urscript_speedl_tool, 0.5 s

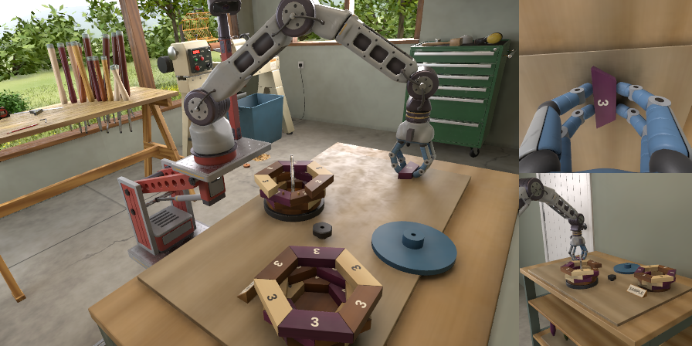R 413 443 875, 0 100 1, 75 1 -66, 31, tips 18 -24 146, 18 23 146, -18 23 146, -18 -24 146. Base. Camera 472, -4 43 90, 100 8 0

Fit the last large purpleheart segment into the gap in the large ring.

speedl(in_tool([-0.019, -0.006, -0.050, 0.00, 0.00, -0.09]), a=5)
rq_move(230)
set_thumb([0.000, 0.021, -0.007])
set_index([0.000, -0.027, -0.010])
set_middle([0.000, -0.028, -0.011])
set_ring([0.000, 0.028, -0.011])
set_base([0.000, 0.000, 0.000])
